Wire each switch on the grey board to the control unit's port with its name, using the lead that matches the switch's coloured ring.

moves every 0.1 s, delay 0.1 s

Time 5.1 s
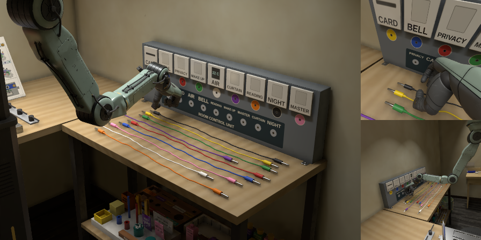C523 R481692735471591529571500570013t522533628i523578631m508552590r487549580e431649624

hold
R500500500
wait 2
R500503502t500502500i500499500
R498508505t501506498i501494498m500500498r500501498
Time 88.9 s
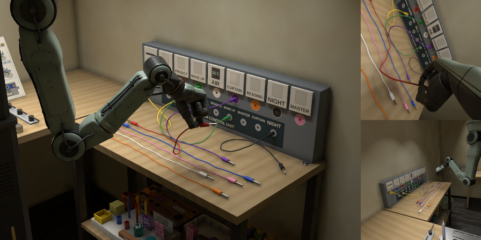C523 R511661619538591482543500590000t521548628i527565631m508554575r486551567e415660586

R458499542501491502500
R457500543501491503500
R457501544501490502500t502507497i500492495m500500501
R458501544501490502500t501504499i499495497m500499502r500500502
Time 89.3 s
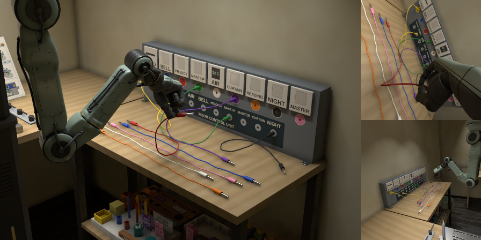C523 R495661636538592487532500595000t521548628i527565631m508554575r486551567e409661585

R458501544501490502500t501502499i499496498m500499504r500499503
R458500544501490502500m500499505r500499504
R457500543501490502500
R458501543501490502500m500500503r500499503
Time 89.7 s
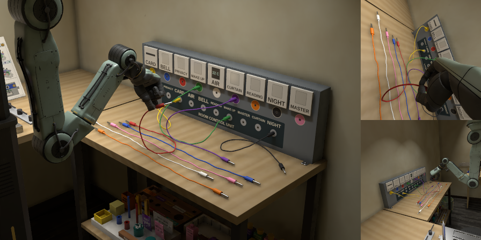C523 R476661655538592493518500598000t521547628i525565631m508553580r486550571e405661584

R458501544501490503500
R458500544501490503500
R458500544501490502500
R460503546501489502500
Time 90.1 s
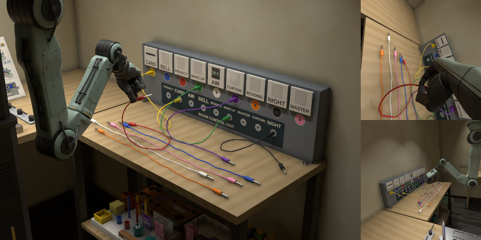C523 R458661674536593498503500600000t521547628i525565631m508553582r486549573e407661587

R463505548501489502500
R471509551500489502500
R481514553500489503500
R496521553501489503500
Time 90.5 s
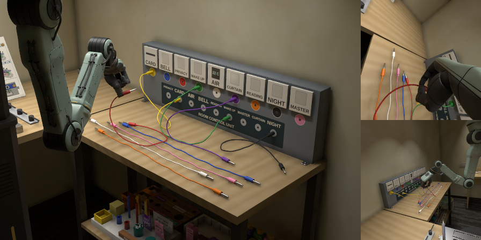C523 R444664695534594503487501599000t521547628i525565631m508553582r486549573e410660597

R509527552501489502500
R520530548501490502500
R526530544501491502500
R529527540502492501500
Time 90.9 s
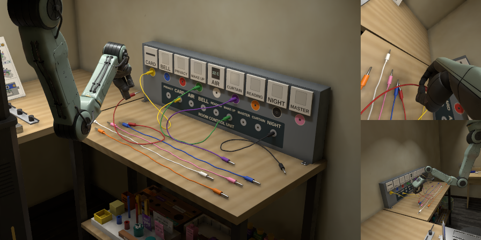C523 R449676717530595507472502596000t521547628i525565631m508553582r486549573e415657611

R530523537502494501500
R529518534
R528512530501498500500
R527509527
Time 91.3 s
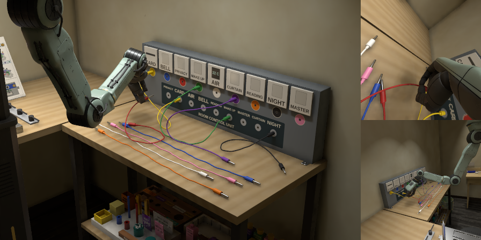C523 R461685733528595510465501594000t521547628i525565631m508553582r486549573e423651624

R526507526
R523505522
R519504518
R513503512
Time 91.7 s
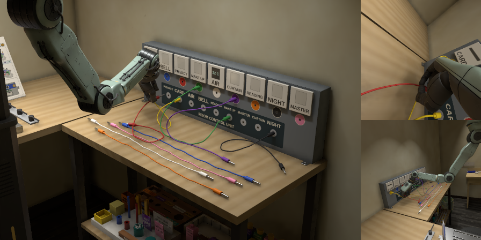C523 R472689744528595510465500593000t521547628i525565631m508553582r486549573e432642636

R507501506
Rm500500501r500500501
Rr500500501
R500500500t502504499m500500498r500501498
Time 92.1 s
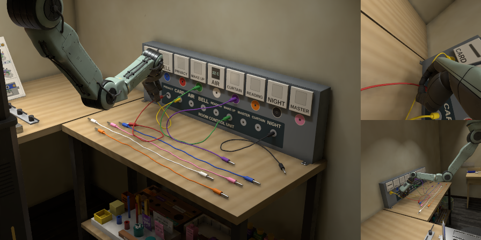C523 R474689746528595511465500593000t521547628i525565631m508553583r486549574e433641637

Ri501495497m500500496r500501497
Ri501496498r500501497
Rm500500498r500501498
hold
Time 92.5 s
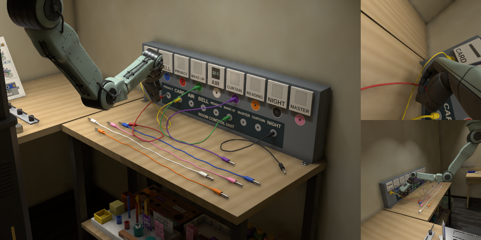C523 R474689746528595511465500593000t522547628i525565631m508553579r486551571e433641637

hold
hold
R500500500500499501500
R501500501498494505500
R503501503496488509500
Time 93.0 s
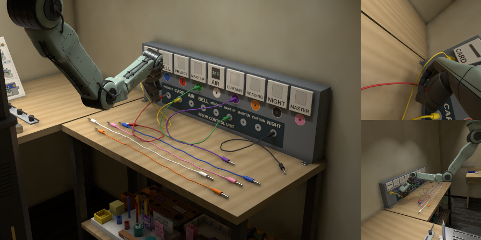C523 R474689746527596511463500593000t522547628i525565631m508553579r486551570e435639639

R504501504495486510500m500500501r500499500
R504501504495487510500r500499501
R504499504496490508500m500500502
R504499504498495504500r500499502
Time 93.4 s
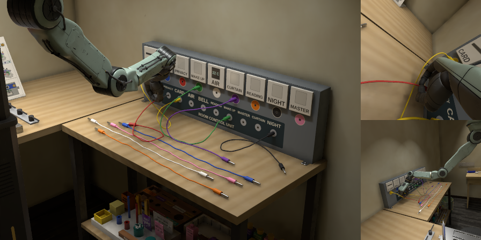C523 R475690747511599508445500584000t522547628i525565631m508553580r486550571e445627648

R505499505499498501500m500500502
R505499505r500500502
R504499504
Rm500500499r500500499
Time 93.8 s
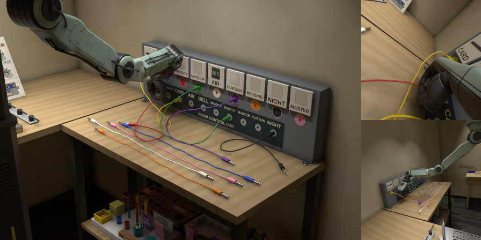C523 R477690749509599506443500582000t522547628i525565631m508553582r486550572e448622652

R501500500t501504498i501495497m500500497r500501497
Rm500500496
R500500500r500501497
Rm500501497
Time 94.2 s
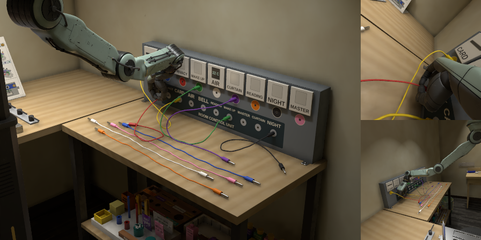C523 R477690750509599506443500582000t522547628i525565631m508553579r486551570e448621652

R501500501502499498500t502506497i501493496
R503499504505495494500t502507497r500501499
R505499505507493491500
R506498506508493490500i501493496
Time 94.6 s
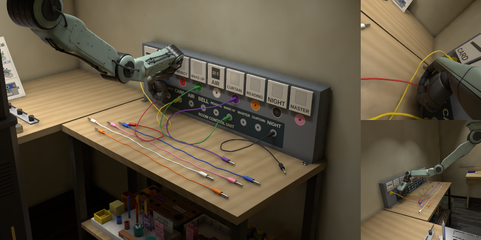C523 R478690750513599510440500580000t522547628i525565631m508554576r486551568e447622651

R507497507507494491500t501509496i501491495
R507499507505496494500t501510495i502490494
R508498507503497496500
R509497507503498497500t500512494i501489493m500500501r500499500
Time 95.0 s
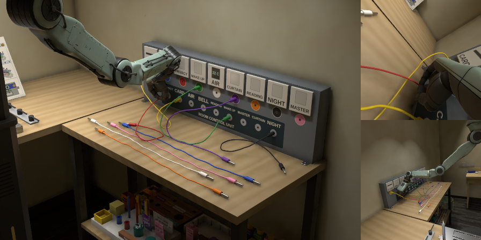C523 R480690753523595520433500574000t524546629i526565631m508554576r486552568e446625649

R510498509504498497500r500499501
R511498510504498496500i502488493
R509497508t500513493i503487492
R507498506t498514493
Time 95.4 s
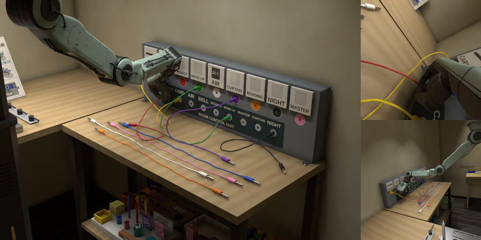C523 R482689755526593526430500571000t527546629i530564631m508554577r486551569e446624650

hold
Rt499515492i502486491
hold
Rt500516491i503485490r500501499
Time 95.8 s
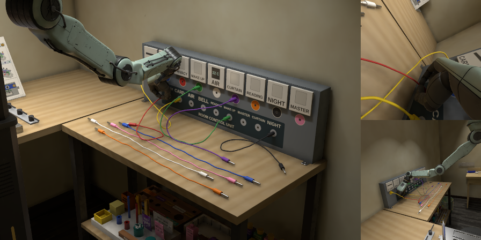C523 R482689755526593526430500571000t525547628i526565631m508554577r486551569e446624650

R504498503t499513493i502487492r500500501
R500498499t498504497i500497496m500499505r500500503
R496496495t498492500i499509499m500498509r500499506
R493493492t498488502i498512500m500500507r500498509
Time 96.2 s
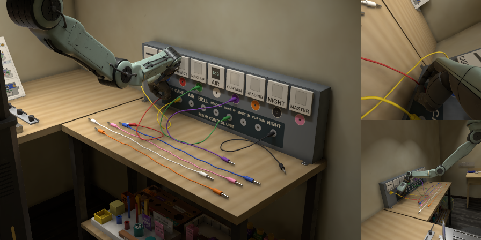C523 R482689755527593526430500571000t524546628i525566630m508553580r486551570e446626649

R488489487t499487501i498512501m500500503r500498509
R484485484t499494500i499506501m500500505r500499505
R479484480i500501500
R474487475
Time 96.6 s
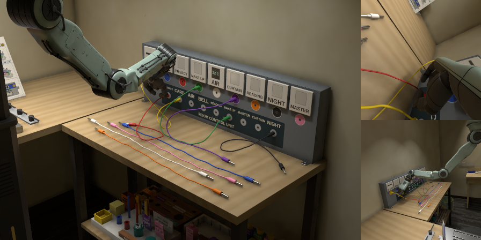C523 R476683749527593527430500572012t522534629i523579631m508552588r486549580e441633643

R471490471
R472494468497507503500
R475499465494515507500
R483504469492520510500
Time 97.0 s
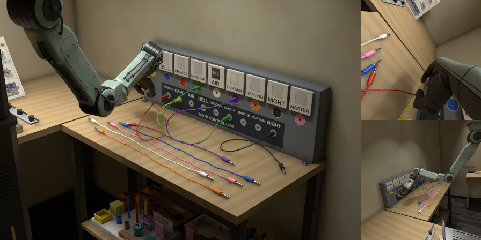C523 R463680733525595520438500579012t522534629i523578631m508552590r486549580e430647629

R492508475492523513500
R499510480493524514500
R502511483494524514500
R503511484495524514500
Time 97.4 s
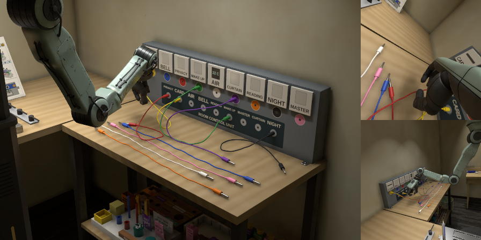C523 R460683724512599505466499594012t522534629i523578631m508552590r486549580e427650623

R504511483497524514500
R504511483498524514500
R505511483499524514500
R504511483501523513500
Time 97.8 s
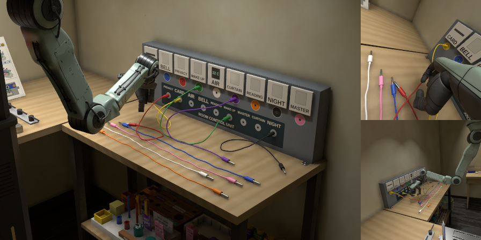C523 R461688716491600500502500600012t522534629i523578631m508552590r486549580e426653617

R503510484502520512500
R503508488502515509500
R502506492501511506500
R501503495501507503500
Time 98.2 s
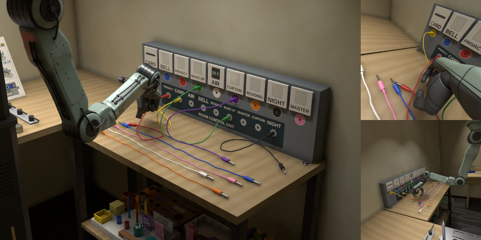C523 R462692710475596508531500595012t522534629i523578631m508552590r486549580e422657608

hold
R499500500500500500500
hold
R500501500
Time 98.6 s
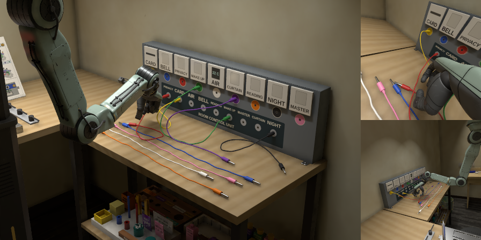C523 R462692710474596509534500594012t522534629i523578631m508552590r486549580e421657607

hold
R500500500t500501500i500499500
R495501502
R490503504500499500500t501506498i501495498m500500498r500500498
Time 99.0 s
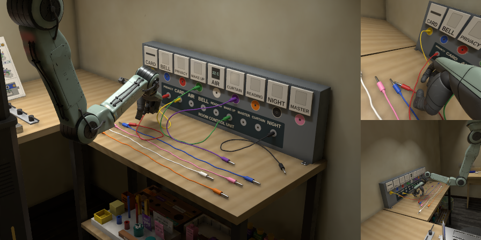C523 R461693710474596509533500594011t522535629i523577631m508552590r486549580e421657607

R485505506t500502500i500498500m499500500r500499500
R481507508500499500500t501503499i501497499m499500500
R483511506t500497501i500501501m500500501r500500501
R490514504t500499500i500499500
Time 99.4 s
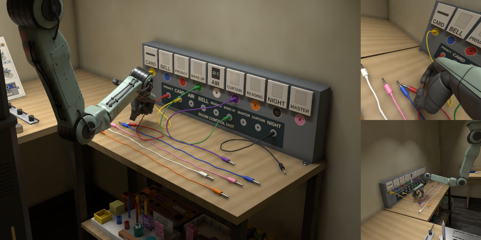C523 R455695713474596508532500595006t523538628i524574630m508552589r486548580e419657607

R496515502t500504498i500494498m500500498r500501498
R500516500t500501500i499500500m500500501r501500500
R502513498m500500501r500500501
R505510497
